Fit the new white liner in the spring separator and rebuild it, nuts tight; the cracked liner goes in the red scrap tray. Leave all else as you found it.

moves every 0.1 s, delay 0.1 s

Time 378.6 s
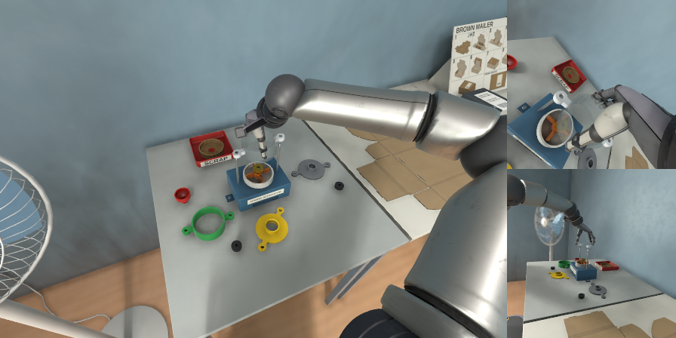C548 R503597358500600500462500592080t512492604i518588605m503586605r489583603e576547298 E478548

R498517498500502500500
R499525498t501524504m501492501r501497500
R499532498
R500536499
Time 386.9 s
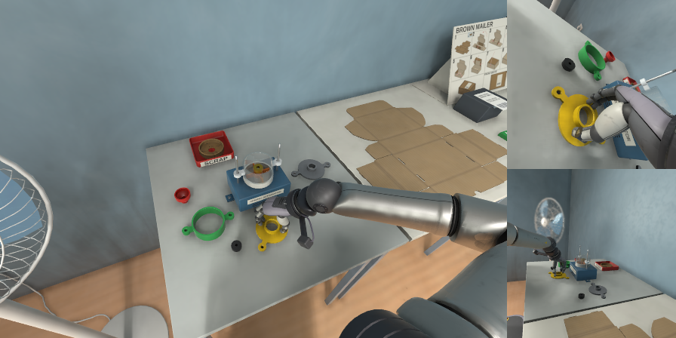C548 R513639325500600500411500545045t513510605i520569606m505568605r492534556e597574282 E478548

Rt500504500i500495500m500495500
Rt500504500i500495500m500495500
Rt500504500i500494500m500495500
Rt500499500i500494500m500499500
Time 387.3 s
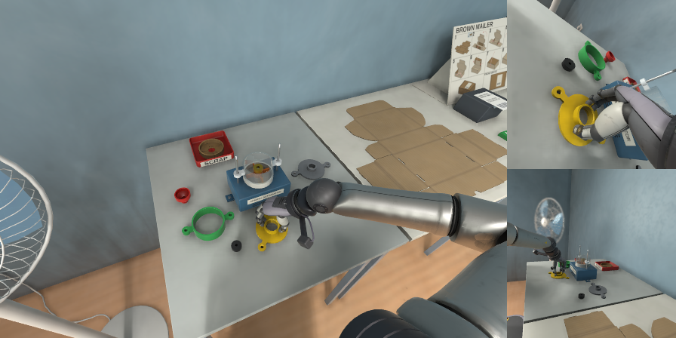C548 R513639325500600500411500545037t513514605i520563606m505563606r492534556e597574282 E478548

Ri500496500
Rt500509499i500496499m500496499r500500499
Rt501519496i499494498m500492497r500500497
Rt501515497i499496498m500494498
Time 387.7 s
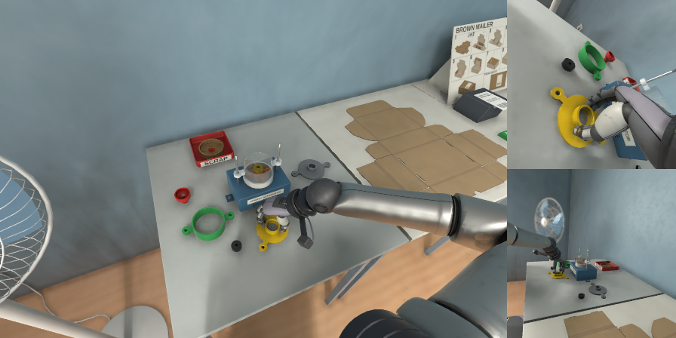C548 R513639325500600500411500545034t513514605i520560605m505561605r492534555e597574282 E478548

R500492500t501515497i499494499m500493498
R500479500i499493499r500500498
R499460501500501500500r500500498
R498441504500503500500r500500498
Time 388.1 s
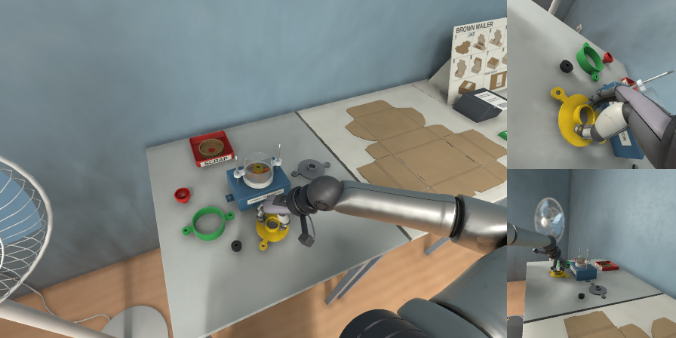C548 R513634325500600500411500545033t513515604i520561605m506561605r492534552e598575280 E478548

R495430513500509500500r500500498
R492427526500517500500t501516497i499492498m499491497r500500498
R488431540500526500500t502518496i499491498r500500498
R485436551500532500500t502520496i499490498m499490497r500501498e473445530
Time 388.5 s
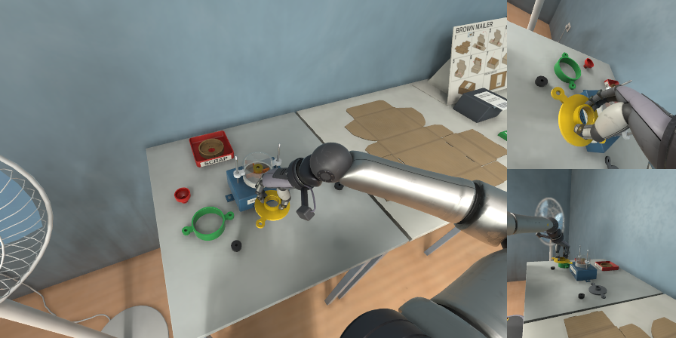C548 R512615331500600500416500555033t513515604i520561605m505561605r492534550e597572281 E478548

R483442558500537500500t502521495m500489497e464442532
R481446561500539500500r500501498e456442531
R483461555501535500500e456453527
R486485542501527500500
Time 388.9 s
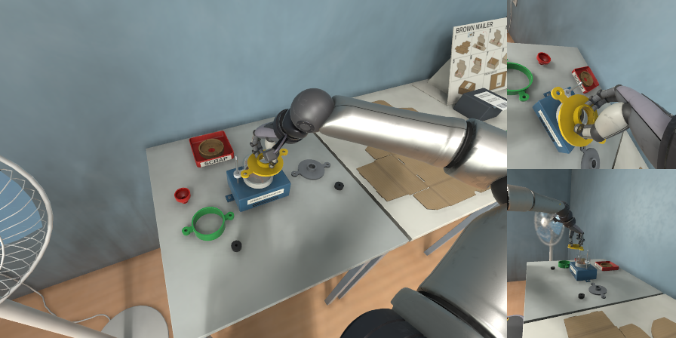C548 R507596349500600499445501583032t513516604i520561605m505561605r492535548e587554291 E478548

R491504526501517500500
R496509513501509500500
Rt501518496i499491498m500491497r500501500
Rt501514497i499493498m500493497
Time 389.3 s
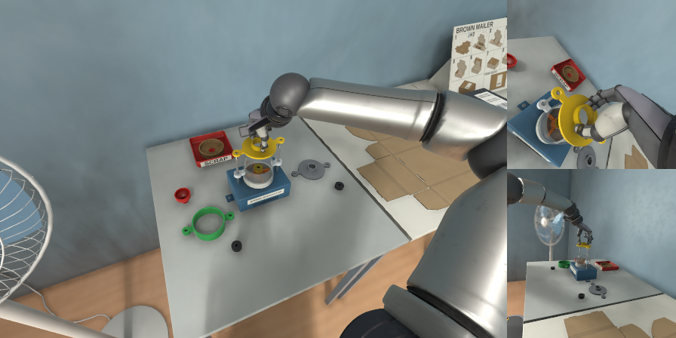C548 R504596358500600500462500593032t513516604i520561605m505561605r492535547e578546296 E478548

hold
hold
Rm500493498
hold
hold
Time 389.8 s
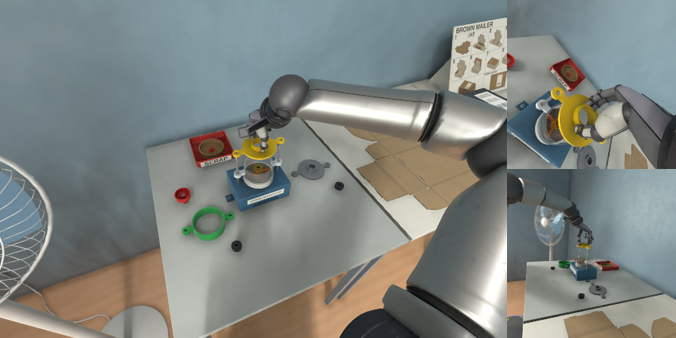C548 R504596358500600500463500593033t513515604i520560605m505561605r492536547e577546297 E478548

hold
R499503500500501500500
R498508500500502500500
R498514500500503500500
R498518499
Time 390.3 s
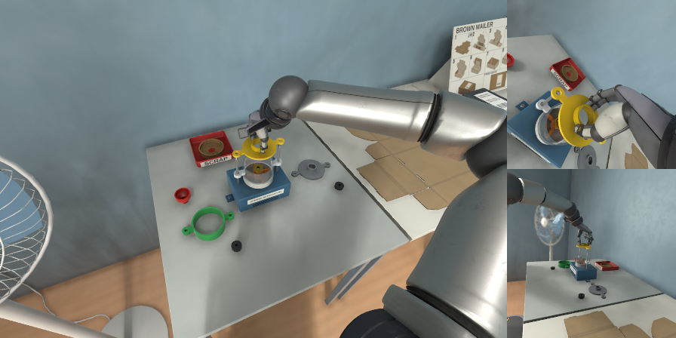C548 R504597358500600500463500593033t513515604i520561605m505561605r492536547e577546297 E478548

R499524499
R499528499
R500527499
R499521499
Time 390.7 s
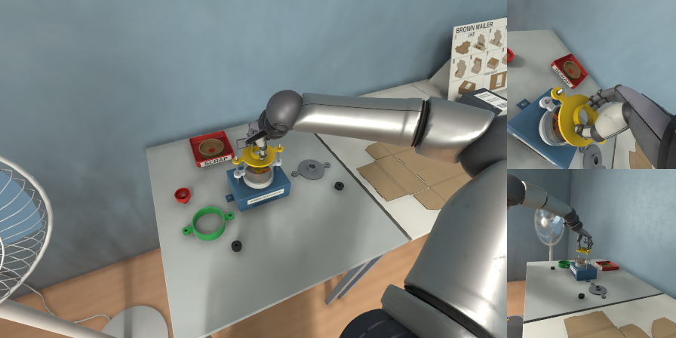C548 R504605358500600500465500594033t513515604i520561605m505561605r492536547e576548298 E478548

R499512499
R499506499
hold
hold
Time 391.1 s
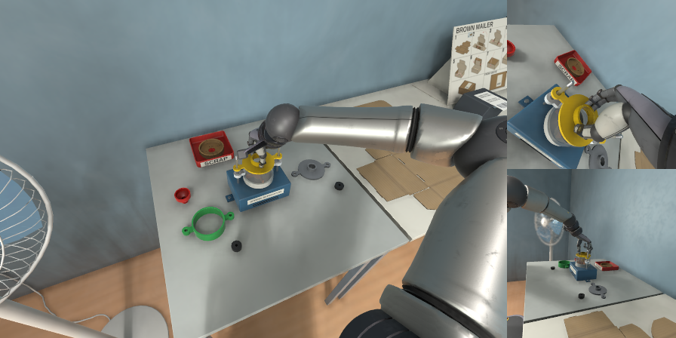C548 R504610358500600500465500594033t513515604i520561605m505561605r492536547e576549299 E478548

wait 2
Rt501511498i500495499m500495499
Rt500504500i500498500m500498500
Rt500499500i500501500m500501500
Rt500498500i500502500m500502500
Rt500497500i500503500m500503500
Rt500496500i500504500m500504500
Rt500492500i500508500m500508500r500499504
Rr500498505
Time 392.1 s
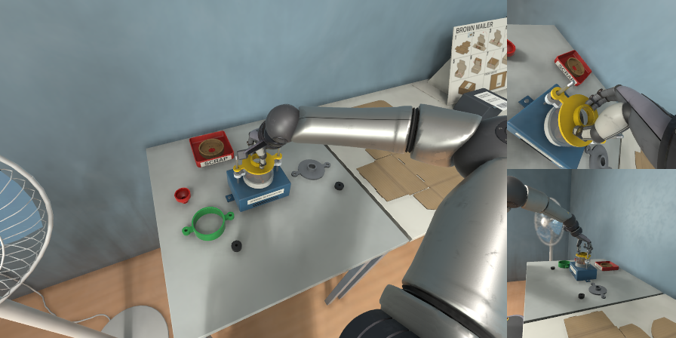C548 R504610358500600500465500594040t513511604i520564605m505564605r492536547e576549299 E478548

Rt500497500i500505500m500506500r500498506
Rm500504500r500499504
Rt500501500i500501500m500503500r500500503
Ri500501500r500500502
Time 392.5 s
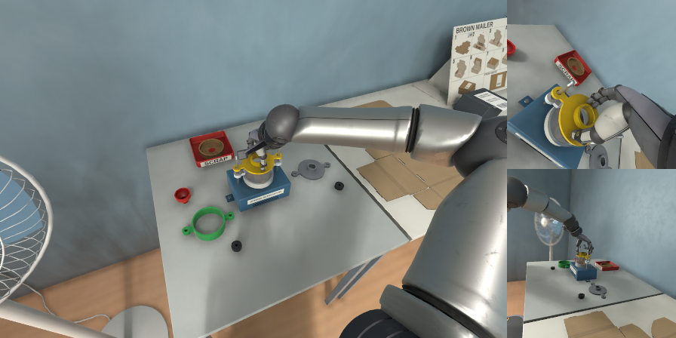C548 R504610358500600500465500594052t513506604i520571605m506571605r492534553e576549299 E478548

R500497499
R500489499
R499482499m500500501
R499482499m500499500
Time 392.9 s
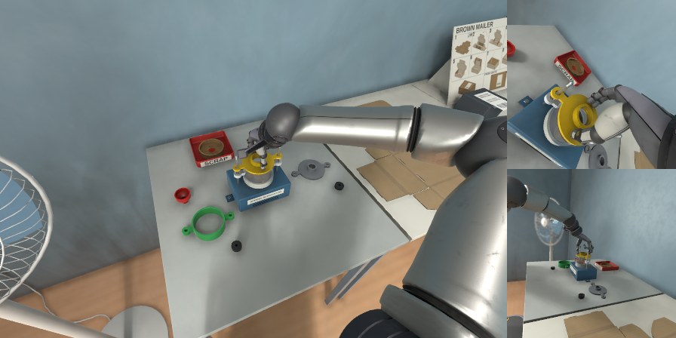C548 R504609358500600500465500594053t513507604i520571605m506573605r492534555e576549299 E478548

hold
hold
Rm500499500
hold
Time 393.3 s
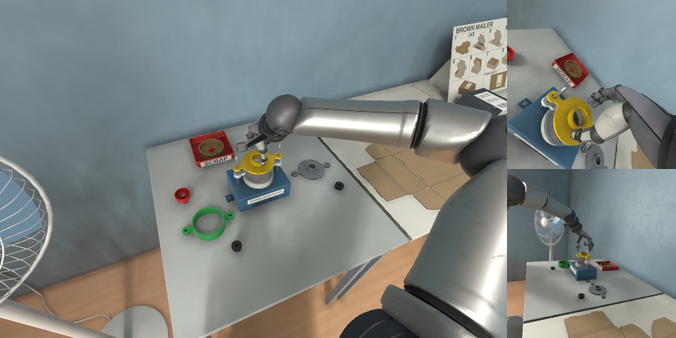C548 R504605358500600500465500594052t513507604i520571605m505572605r492534555e576548298 E478548

hold
Rt500499500i500502500
Rt500490500i500512498m500507500r500500505
Rt499476496i499526493m499520496r498508525
Rt498469489i498533487m498532490r497540541
Rt499473486i498527486m498530487r496569529
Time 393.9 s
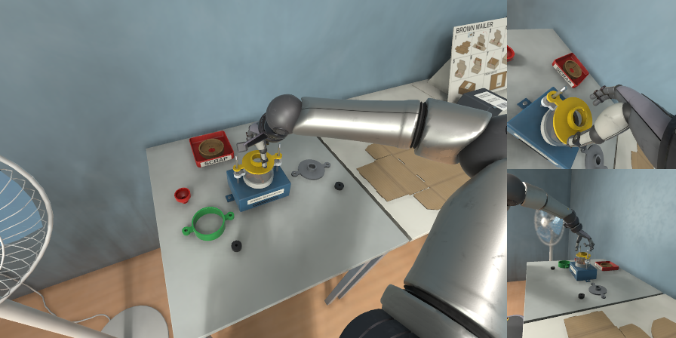C548 R504605358500600500465500594080t512491603i520589602m505584603r492536571e576547298 E478548

Rt499483488m499520490r499568508
Rt502492492m499510493r502538494
Rm500504497r502517492
hold
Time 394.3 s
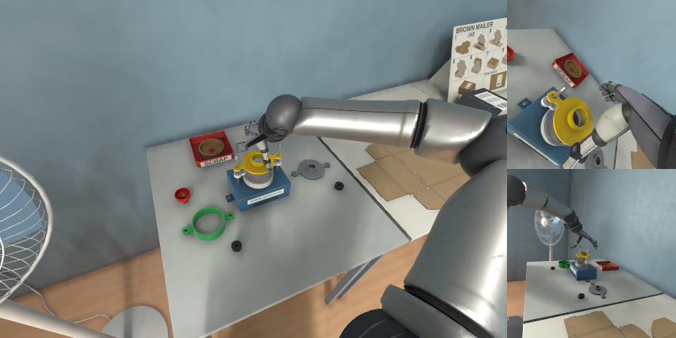C548 R504605358500600500465500594080t512469590i518610590m503610591r489605591e576547298 E478548

R495500495t500506506i500491507m500491508r500493506e500502501
R486500488500499500500t500512509i500488509m500488509r500488509e496500503
R473500476t500511509i500488509m500488509
R460500465t500508505i500495503m500494503
